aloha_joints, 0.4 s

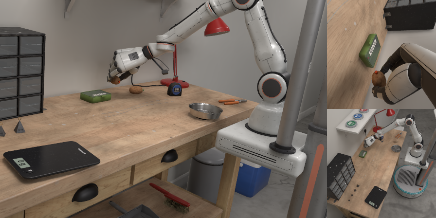R joints -5 23 107 -77 -28 13, 769 138 87, 71 -15 -69, 21 98 -1, 17, tips 22 39 176, 22 93 178, 9 62 91, -14 58 81, -31 58 73. Torso joints 502. Camera -405 1377 473, 55 -78 -28, -79 -60 12
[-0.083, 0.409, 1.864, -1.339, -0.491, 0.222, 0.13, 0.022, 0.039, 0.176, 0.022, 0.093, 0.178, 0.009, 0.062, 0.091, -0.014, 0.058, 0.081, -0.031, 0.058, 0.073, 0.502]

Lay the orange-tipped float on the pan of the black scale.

[-0.204, 0.340, 1.962, -1.299, -0.513, 0.184, 0.02, 0.023, 0.049, 0.174, 0.023, 0.084, 0.176, 0.009, 0.064, 0.090, -0.014, 0.061, 0.079, -0.030, 0.059, 0.072, 0.502]
